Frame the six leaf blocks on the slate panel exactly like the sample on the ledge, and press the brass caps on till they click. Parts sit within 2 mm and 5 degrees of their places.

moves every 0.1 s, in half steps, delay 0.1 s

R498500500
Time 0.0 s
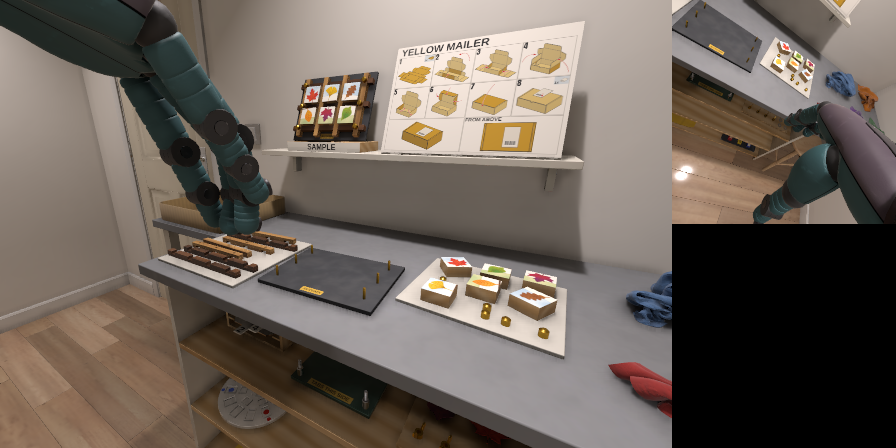C517 R468513286500600500566500575096t515488623i521606624m504606625r487607622l472604602e396394268

hold
Ri501500500r500489501l500498501
Ri502500500m501500500r500458494l502476507
Rm502500500r502437467l506446496
R500498502m502500500r503451448l507440468
Ri501500500r502479458l505464455
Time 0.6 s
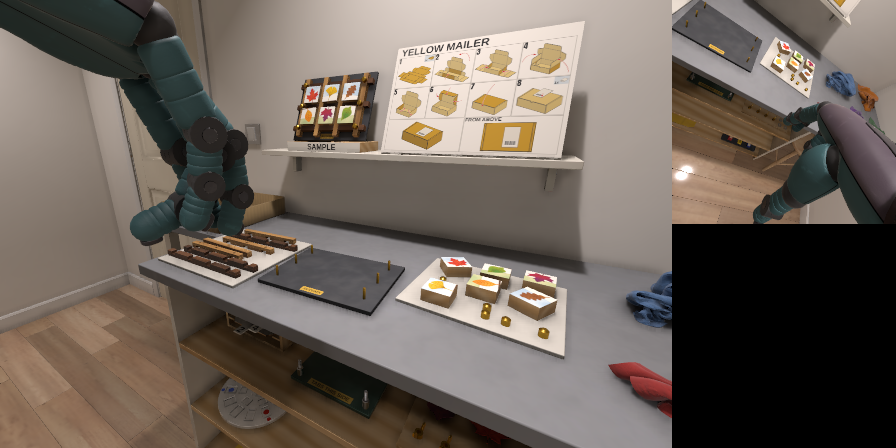C517 R468513285500600500566500575096t515488623i523605624m505606625r489548601l476560605e397394268

Rl501490466
Rl500501485
Rt500501500i500499500m500499500r500501495
R495498513500498498500t500512501i500485501m500488500l500501497
R490494535500494498500i500485501
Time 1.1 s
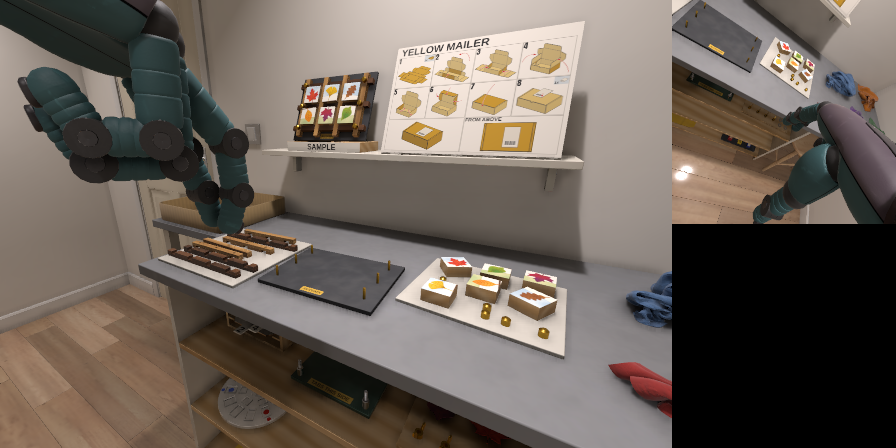C517 R468513286500600500566500575096t515489623i524604625m506605625r490540568l478539561e397394268

R484486566501488496500t500514501i500488500m500488500
R481480594501484494500t500512500i500489500m500488500l501500500
R475478613504482493500t500513500i500488500m500488500
R474478619504480493500t500512500i500488500m500488500
R474476621504480493500t500511500i500488500m500488500
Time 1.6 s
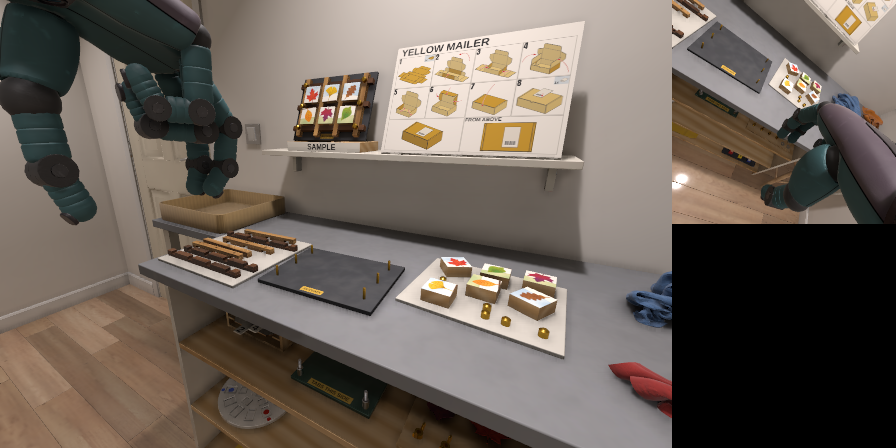C517 R464510304504600502558496581056t515511624i524580625m506584625r490540566l479539560e394391272

R475476622504480493500t500510500i500493500m500488500
R475476622504480493500t500509500i500495500m500495500
R474476621506478493500t500503500i500497500m500495500
R474476619506478493500t500503500i500497500
R474476619505480495500t500504499i500497499m500496499
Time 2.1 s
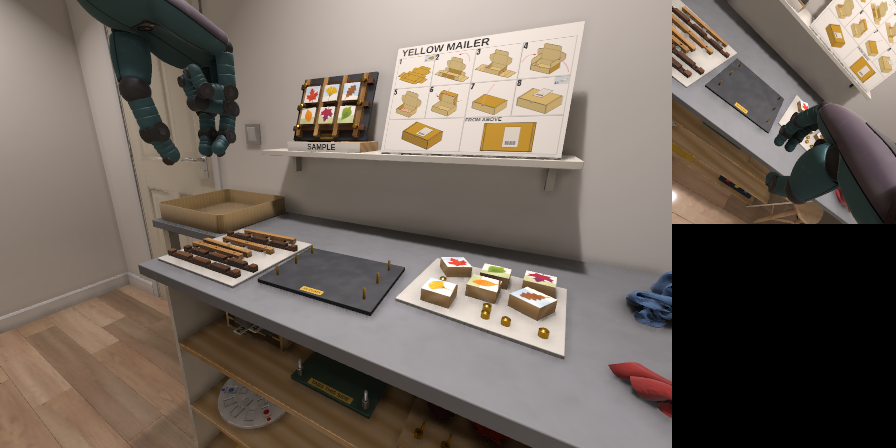C517 R459504331509599505544491590032t515523625i524569626m506571626r490540566l479539560e393389278

R476476620505480495500t501515496i499492498m500493497r500500497l500500498
R476476620506480493500t500501500i500501500m500499500r500500501l500499500
R476476620506480493500i500503501m500502501r500500501l500500501
R474476619506480493500l500500501
R476476620507480495500
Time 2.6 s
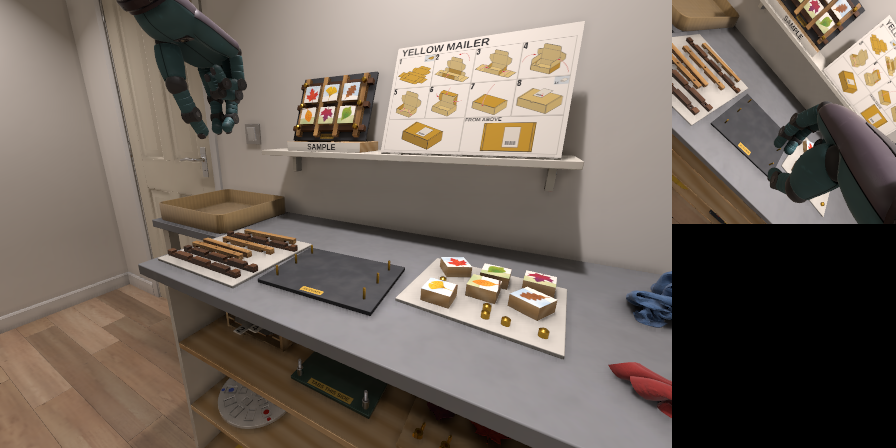C517 R454499359512599510528487595026t515527624i523568625m506568625r490540566l479539560e397389284

R476476620507480495500
R476476620507480495500t500499500
R474476617508480493500
R477478604505482495500
R482482584505486495500
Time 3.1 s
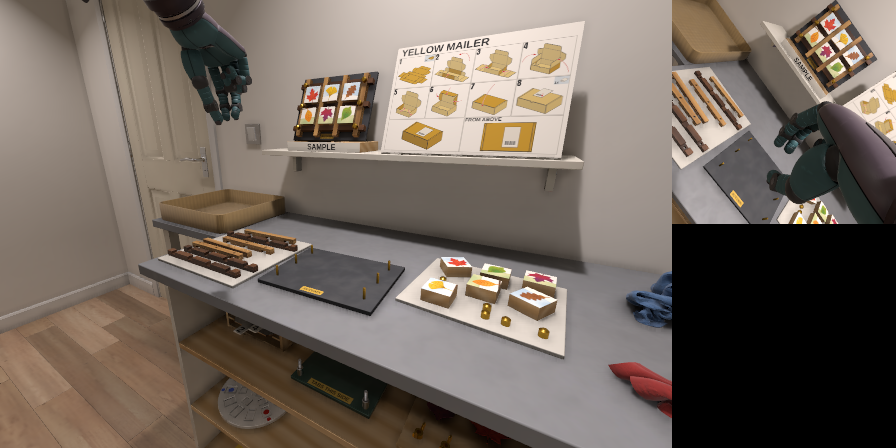C517 R448494387514598517512481597028t515526624i523568625m506568625r490540566l478539560e405391293

R488486555
R494492525502496498500
R497496505
hold
hold
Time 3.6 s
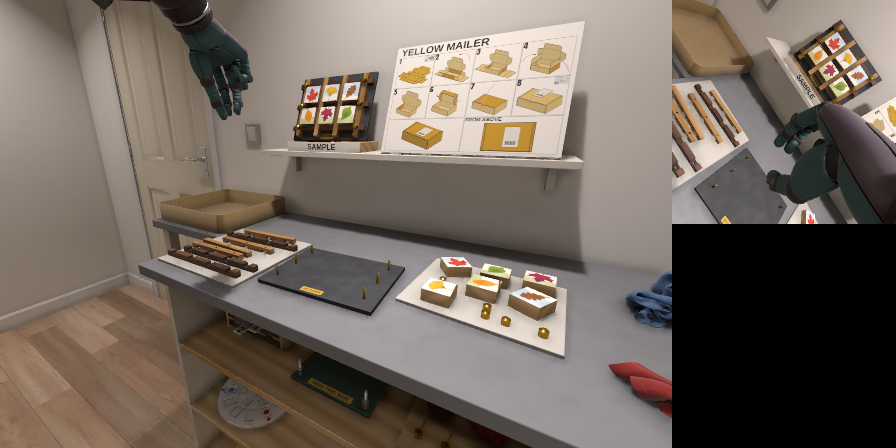C517 R446492396514597519507480598028t515525624i523568625m506568625r490540566l478539560e407392299

hold
hold
hold
R499496496
hold
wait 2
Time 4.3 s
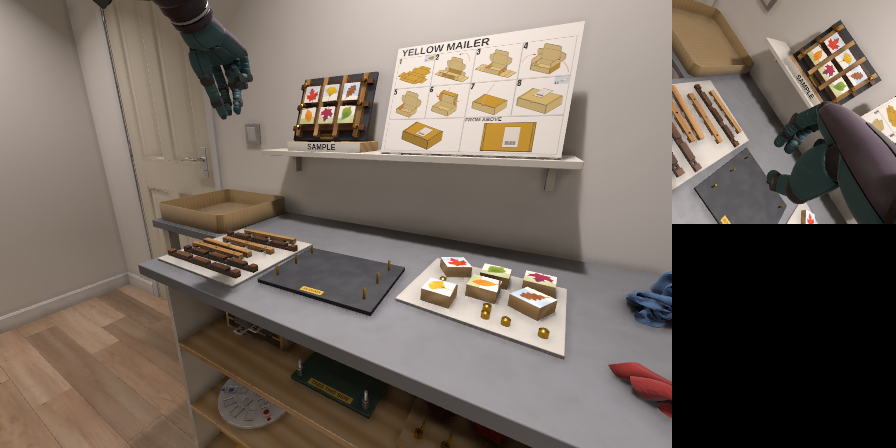C517 R447492396514597519507480598028t515525624i523568625m506568625r490540566l478539560e407392299

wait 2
Re493500503
hold
Re485504505
Re481506504
R498498498e478508506
Re476510505
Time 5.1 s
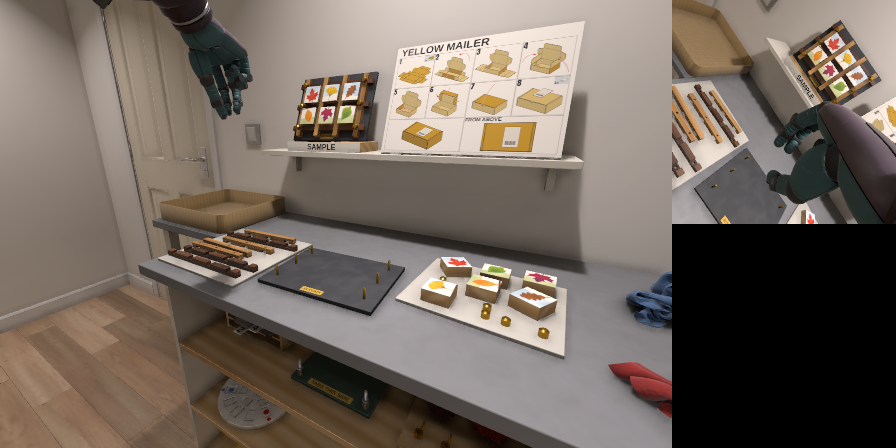C517 R446492396514597519507479598028t515525624i523568625m506568625r490540566l478539560e405392299

Re474512505
Re472514506
Re470516506
Re468520505
Re466522505
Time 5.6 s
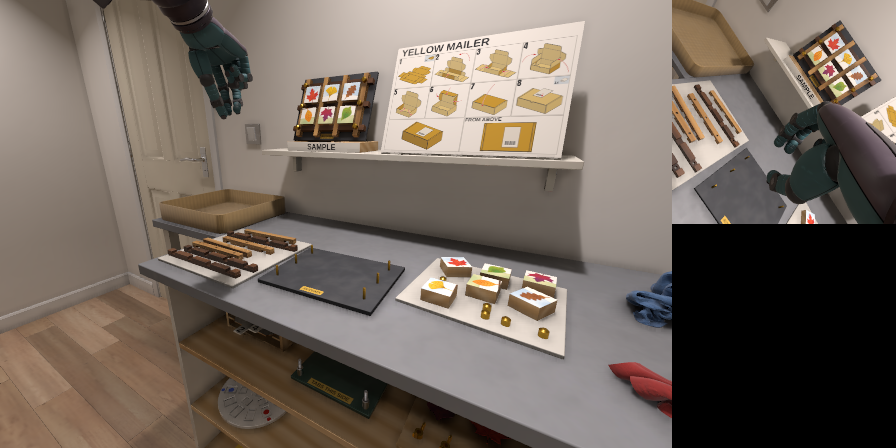C517 R446492396514597519507479598028t515525624i523568625m506568625r490540566l478539560e399395300

Re464526504
R498496498e464528504
Re465532503
Re465534503
Re467538503
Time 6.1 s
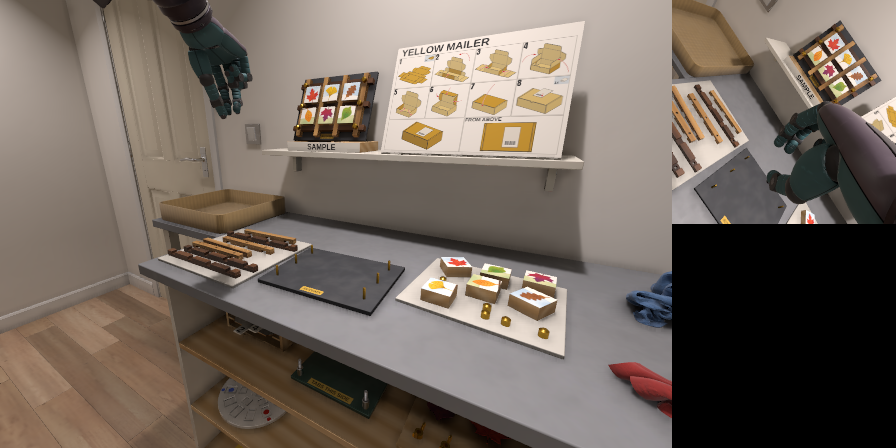C517 R446492396514597519507479598028t515525624i523568625m506568625r490540566l478539560e392401301

Re467540503
Re469542501
Re471542502
Re473542500
Re475542501
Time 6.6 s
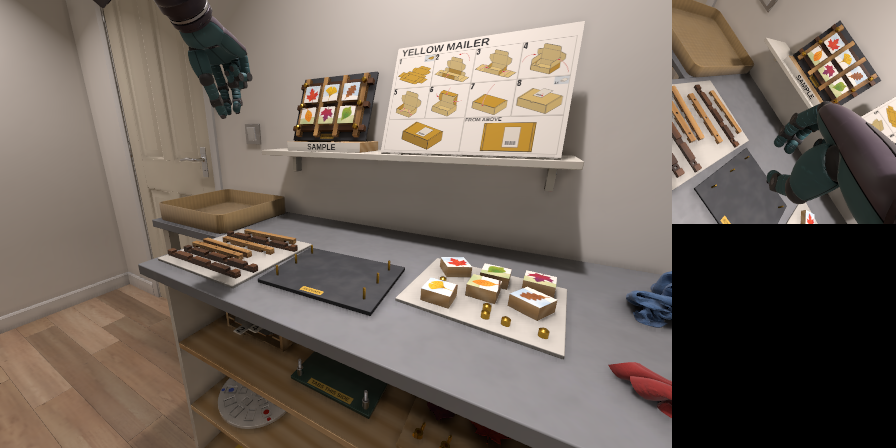C517 R446492396514597519507480598028t515525624i523568625m506568625r490540566l478539560e384410302

Re478544499
Re478546499
Re480548500
Re482548500
Re482548500
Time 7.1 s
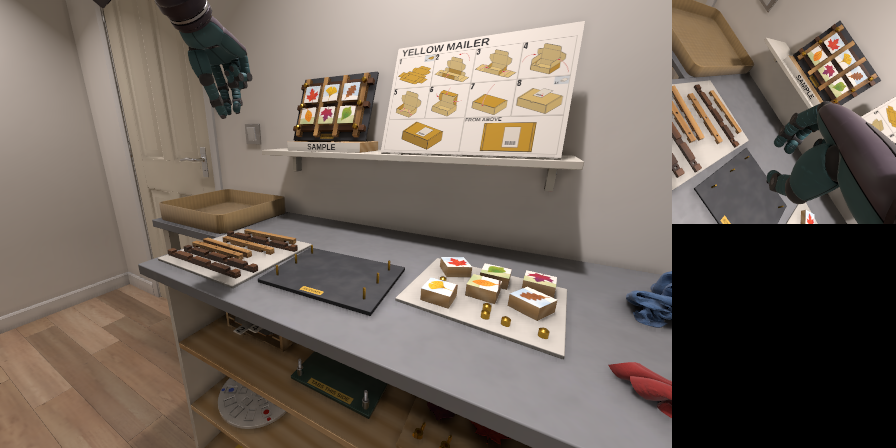C517 R446492396514597519507479598028t515525624i523568625m506568625r490540566l478539560e379420302

Re484548500
Re485548501
Re488548499
Re490548500
Re492548500
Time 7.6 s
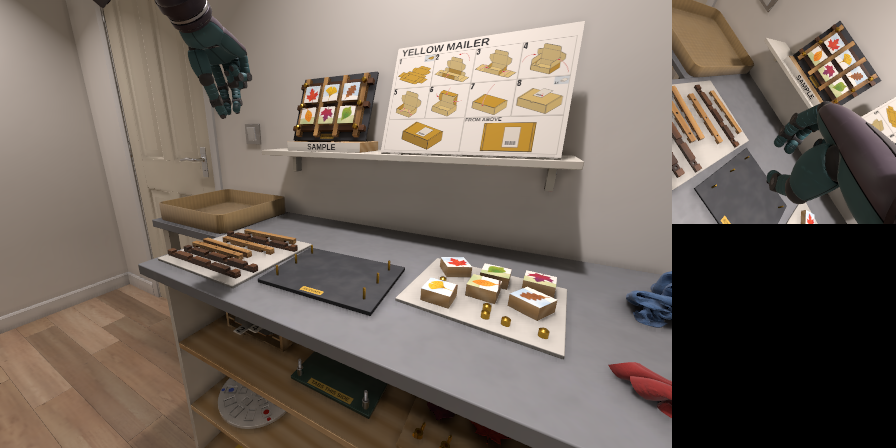C517 R446492396514597519507479598028t515525624i523568625m506568625r490540566l478539560e375431302

Re494548501
Re494548501
Re496548499
Re498548500
Re498548500
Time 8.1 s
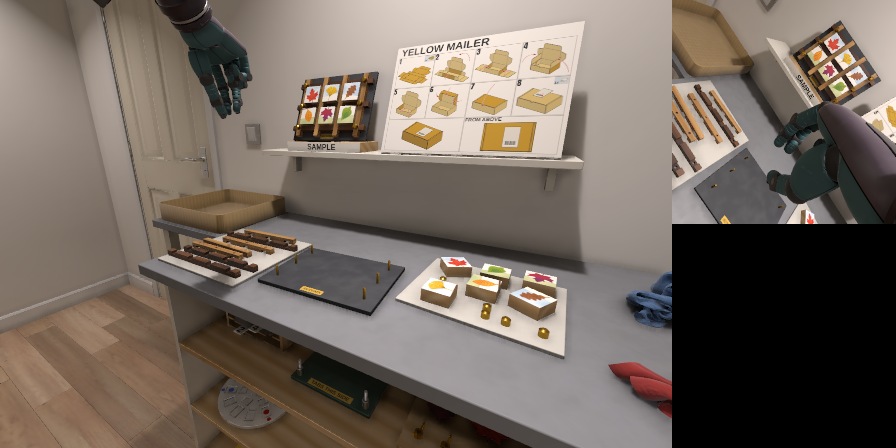C517 R446492396514597519507480598028t515525624i523568625m506568625r490540566l478539560e373442302

Re500548500
Re502548500
Re504548501
Re504548501
R500500498e506546501
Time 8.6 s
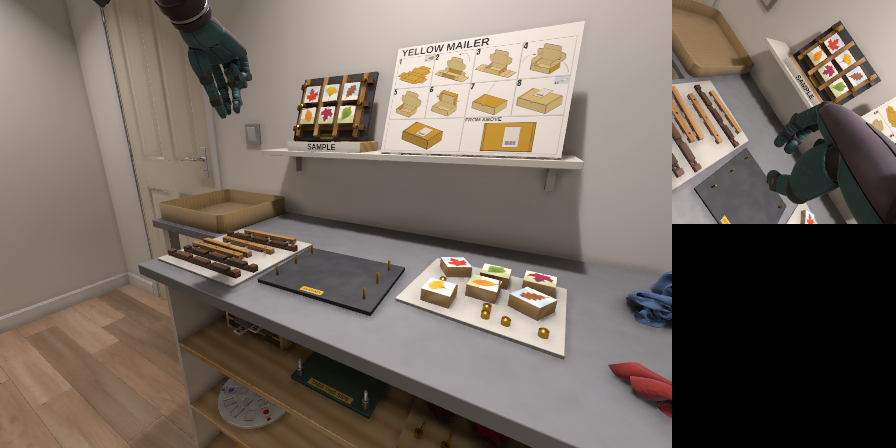C517 R446492396514597519507480598028t515525624i523568625m506568625r490540566l478539560e374453302

Re506542501
Re506536501
R498500498e506530501
Re504526501
Re504524501
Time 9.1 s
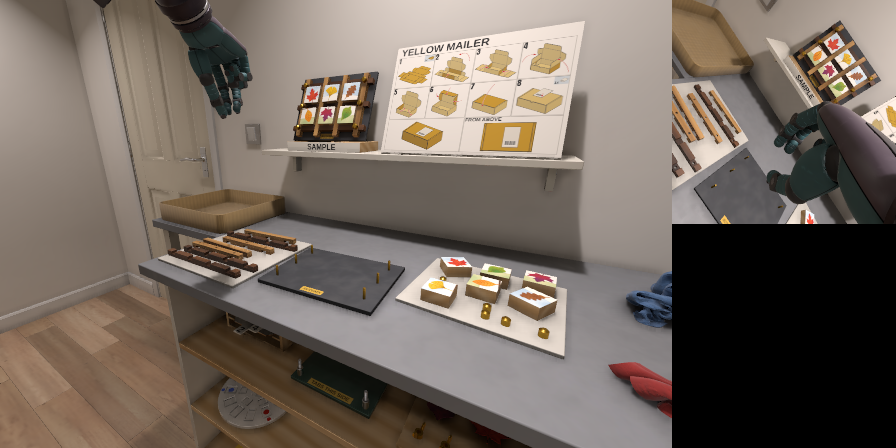C517 R446492396514597519507480598028t515525624i523568625m506568625r490540566l478539560e375462302

hold
Re504516499
hold
R500502498e504514501
Re502510500
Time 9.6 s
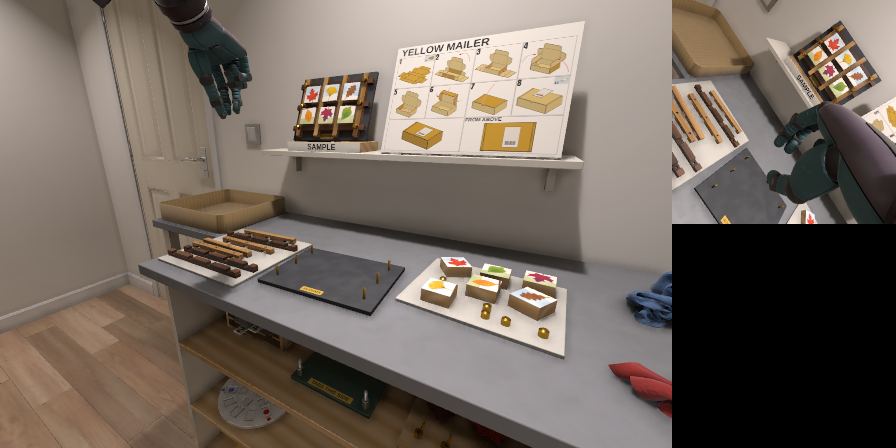C517 R446492396514597519507480598028t515525624i523568625m506568625r490540566l478539560e376466302

hold
R498498498
hold
hold
R497518516500502500500
R494538536500506502500
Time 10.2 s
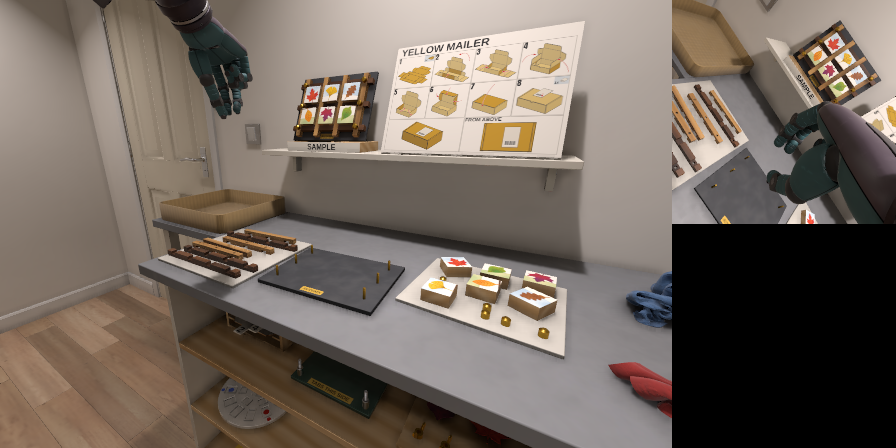C517 R446492396514597519507479598028t515525624i523568625m506568625r490540566l478539560e376468302

R491564561499510504500
R487582577497514505500
R485592587497514505500
R486594591497516503500
R486594591499516504500
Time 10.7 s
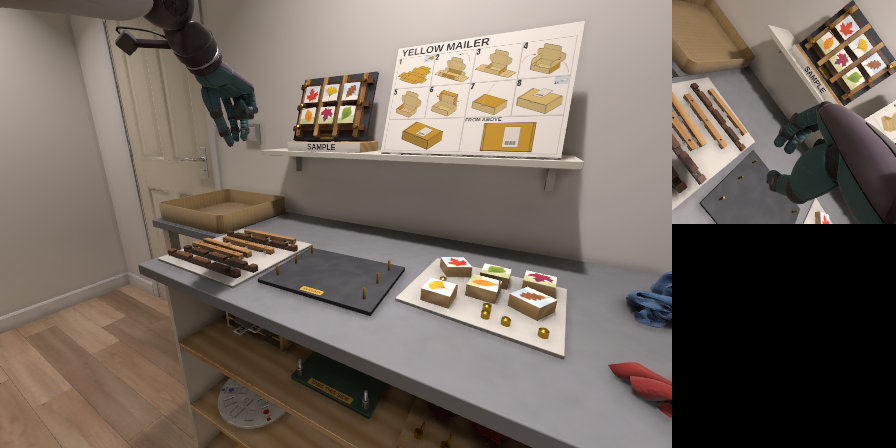C517 R444506410512598516515482597028t515525624i523568625m506568625r490540566l478539560e382469305

R486596591499516504500
R484596591499516504500
R486596591499516504500
R487594589499516506500
R487594589499514506500
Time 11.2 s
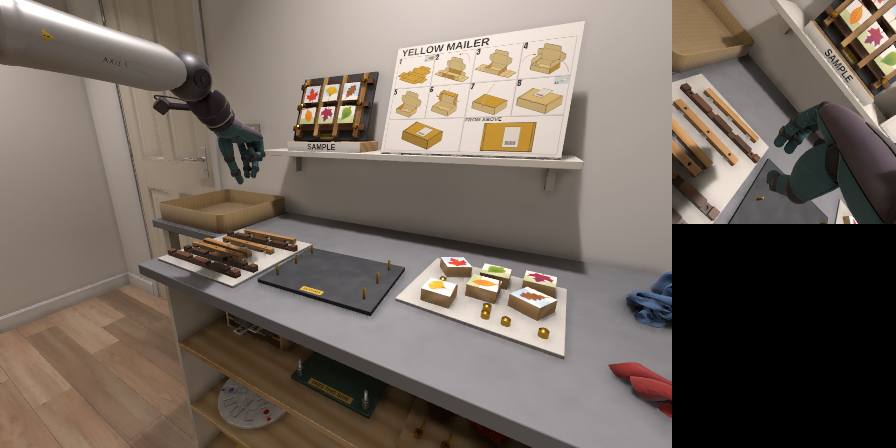C517 R441528431511599513528484595028t515525624i523568625m506568625r490540566l478539560e392473318

R486594591499514506500
R486596591499516504500
R486596591499516504500
R487596589499516504500
R487594587499516504500
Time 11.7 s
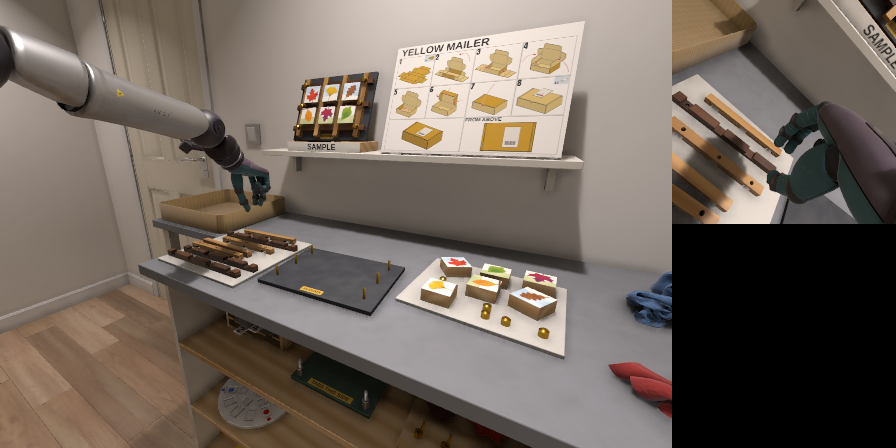C517 R438550452507599510540488591028t515525624i523568625m506568625r490540566l478539560e396482339

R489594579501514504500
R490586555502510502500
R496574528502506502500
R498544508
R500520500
